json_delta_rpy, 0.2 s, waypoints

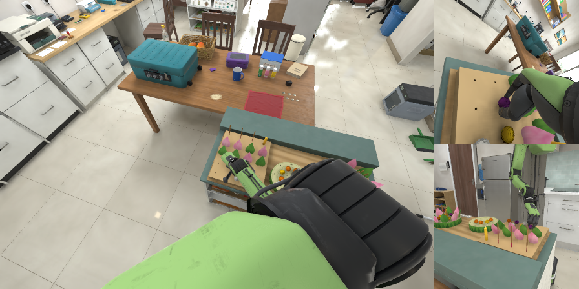R 417 -271 69, 2 -22 -97, 100 7 0, 13, tips 15 26 124, 15 65 125, 7 43 70, -10 40 62. Base. Head -28 58. Camera 112 -33 896, 47 -25 -85, -47 -88 0

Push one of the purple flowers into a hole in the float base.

{"arm": {"position": {"x": -0.5, "y": -1.0, "z": 22.9}, "rotation": {"roll": 0.0, "pitch": 0.0, "yaw": -0.5}, "grip": 0.00, "thumb": {"thumb_x": 0.9, "thumb_y": 13.3, "thumb_z": -3.5}, "index": {"index_x": 2.3, "index_y": -15.1, "index_z": -4.7}, "middle": {"middle_x": 0.0, "middle_y": 0.0, "middle_z": -3.0}, "ring": {"ring_x": 0.0, "ring_y": 0.0, "ring_z": -3.0}}}
